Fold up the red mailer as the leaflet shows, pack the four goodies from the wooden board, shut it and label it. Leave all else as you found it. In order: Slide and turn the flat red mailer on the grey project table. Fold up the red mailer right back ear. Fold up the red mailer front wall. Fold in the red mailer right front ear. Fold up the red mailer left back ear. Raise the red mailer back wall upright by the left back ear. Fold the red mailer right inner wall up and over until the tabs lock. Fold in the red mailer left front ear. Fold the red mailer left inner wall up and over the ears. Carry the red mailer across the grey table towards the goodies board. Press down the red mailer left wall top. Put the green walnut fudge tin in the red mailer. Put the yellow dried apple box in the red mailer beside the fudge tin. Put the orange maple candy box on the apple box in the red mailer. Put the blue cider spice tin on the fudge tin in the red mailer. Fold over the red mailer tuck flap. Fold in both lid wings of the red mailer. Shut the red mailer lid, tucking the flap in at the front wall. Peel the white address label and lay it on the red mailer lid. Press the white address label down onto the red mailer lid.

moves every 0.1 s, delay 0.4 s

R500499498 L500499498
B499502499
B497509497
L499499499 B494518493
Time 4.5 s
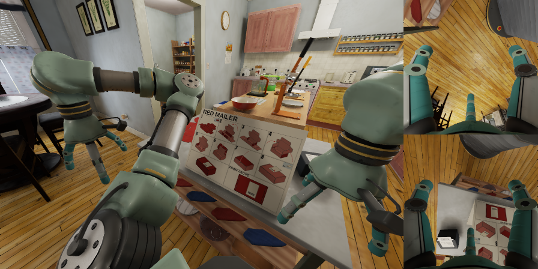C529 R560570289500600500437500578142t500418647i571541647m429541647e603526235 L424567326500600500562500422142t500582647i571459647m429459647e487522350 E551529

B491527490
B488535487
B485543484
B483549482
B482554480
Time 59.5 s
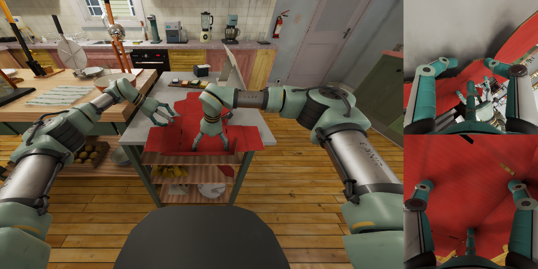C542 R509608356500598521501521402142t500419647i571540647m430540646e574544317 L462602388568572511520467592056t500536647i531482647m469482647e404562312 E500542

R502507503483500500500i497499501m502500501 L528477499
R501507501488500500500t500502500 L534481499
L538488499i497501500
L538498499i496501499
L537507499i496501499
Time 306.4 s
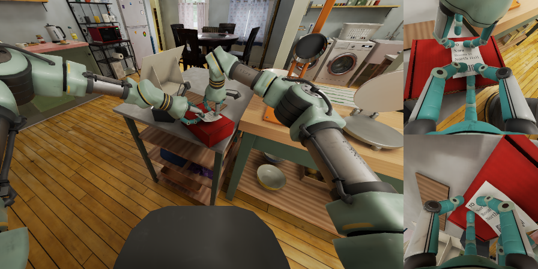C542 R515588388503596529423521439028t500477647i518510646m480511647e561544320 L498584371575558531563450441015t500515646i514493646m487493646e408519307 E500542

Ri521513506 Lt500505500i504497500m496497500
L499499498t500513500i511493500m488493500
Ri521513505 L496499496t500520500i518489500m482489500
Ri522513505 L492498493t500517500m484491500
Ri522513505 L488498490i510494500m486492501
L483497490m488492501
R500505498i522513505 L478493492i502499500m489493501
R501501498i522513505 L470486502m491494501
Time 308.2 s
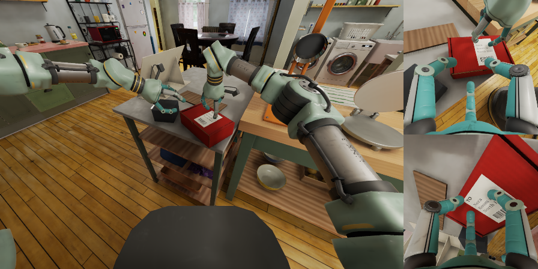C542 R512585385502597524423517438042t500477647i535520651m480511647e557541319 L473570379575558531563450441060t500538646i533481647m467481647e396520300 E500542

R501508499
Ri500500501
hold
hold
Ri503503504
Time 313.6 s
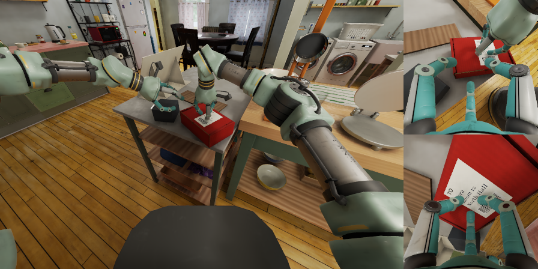C542 R505587380502598520423514437034t500477647i525515649m480511647e554542320 L473570380575558531563450441060t500538646i533481647m467481647e396520300 E500542

R488505489i485492496
R493507492i488494496
R497509496
R500509498i497498499
R501509499
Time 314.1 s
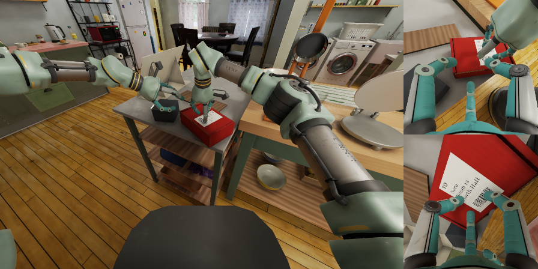C542 R500586376502598520423515437035t500477647i526515649m480511647e553541320 L473570380575558531563450441060t500538646i533481647m467481647e396520300 E500542

hold
R502506500
Ri503502502
Ri505503503
Ri506504504
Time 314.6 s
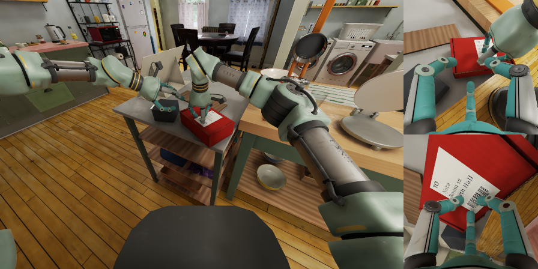C542 R499589376502598520423514437028t500477647i517509645m480511647e552544320 L473569380575558532563450441060t500538646i533481647m467481647e396520301 E500542

Ri507505504
Ri508505505
Ri509505505
Ri510506505
Ri511506506
R502505500i511507506
R502506499i512507506
R502507499i513508506
Ri514508506
Ri515509506
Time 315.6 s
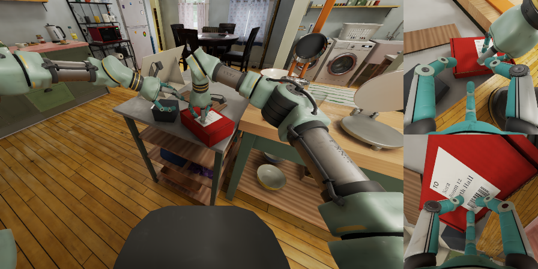C542 R499589376502598521423514437027t500477647i516510645m480511647e553543320 L473570380575558531563450441060t500538646i533481647m467481647e396520301 E500542

Ri516509506
Ri517509506
Ri518510506
R501507499i519510506
R500506498i519511506
R499506497i520511506
R499506497i520512506
R499506496i521513506
R499506496
R499506496i521515506
Ri521516506
R500506497i521517506
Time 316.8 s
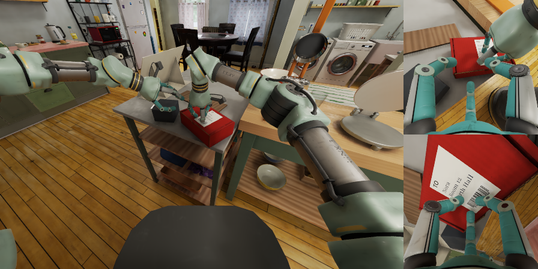C542 R499589376502598521423515437028t500477647i517508645m480511647e552543320 L473570380575558531563450441060t500538646i533481647m467481647e396520300 E500542

Ri521517506
Ri521518506
R500505497
R500499497i521519506
R500491497i521519506
R502484496
R505478495
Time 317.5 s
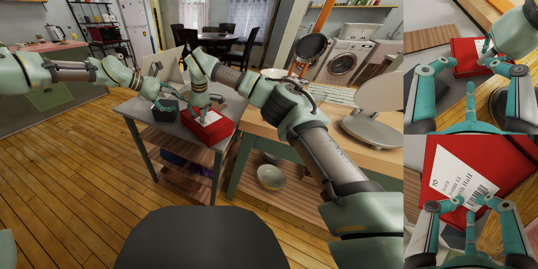C542 R498589375502598521423515438029t500477647i519509646m480511647e552543320 L473570380575558531563450441060t500538646i533481647m467481647e396520300 E500542

R513475489i498498499
R522474482i485488496
R532475475i483486496
R537476471i488490496
R539476469
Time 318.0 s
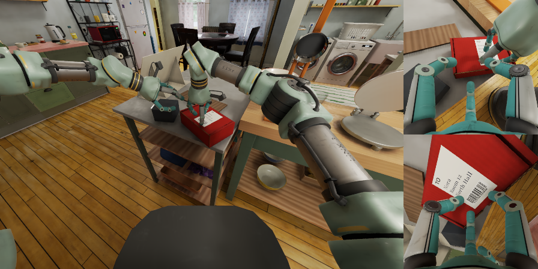C542 R499583374502598520423515437046t500477647i539527652m480511647e553538319 L473570380575558531563450441060t500538646i533481647m467481647e396520300 E500542

R539476469i497498499e543491490
R538476470
R536478472
R530482476
R522486482
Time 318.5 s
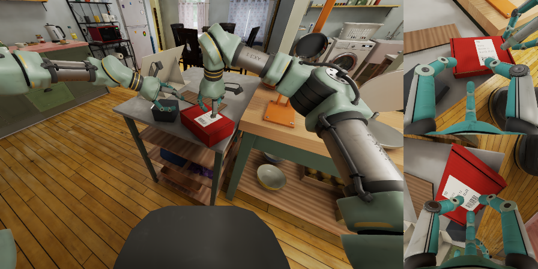C542 R513573363502598521423515438031t500477647i521512647m480511647e572532315 L473570380575558531563450441060t500538646i533481647m467481647e396520300 E500542

R512491489
R505495495
hold
hold
hold
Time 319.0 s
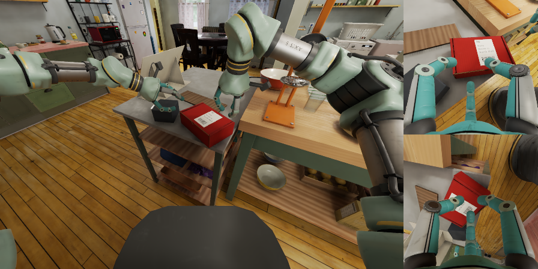C542 R526565353502598521423515437030t500477647i520512647m480511647e585529311 L473570380575558531563450441060t500538646i533481647m467481647e396520300 E500542

hold
hold
hold
hold
R501499499
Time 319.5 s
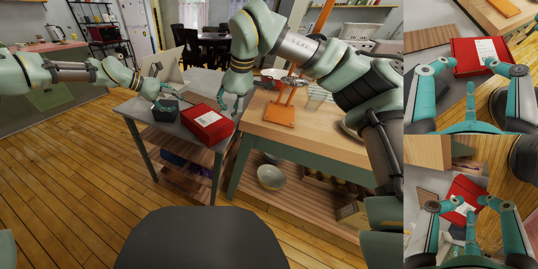C542 R526564352502598520423515437030t500477647i520512647m480511647e585529310 L473570380575558531563450441060t500538646i533481647m467481647e396520300 E500542

hold
hold
hold
hold
hold
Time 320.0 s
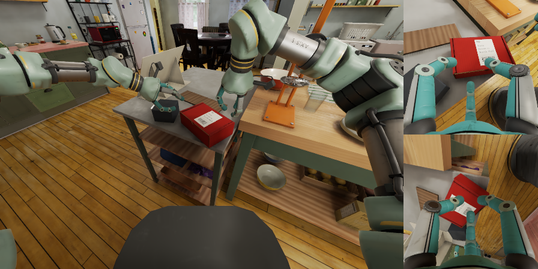C542 R526564352502598520423515437030t500477647i520512647m480511647e585529310 L473570380575558531563450441060t500538646i533481647m467481647e396520300 E500542

done
